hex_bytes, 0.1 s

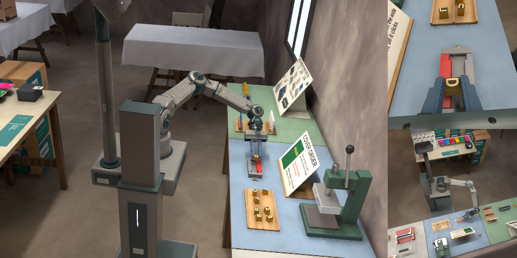R 368 1037 1565, 1 66 -75, -100 1 -1, 23. Base. Camera 1107, 3 50 86, 100 -6 0

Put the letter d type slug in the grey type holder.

7CB8117DE7E889382AE40800800800
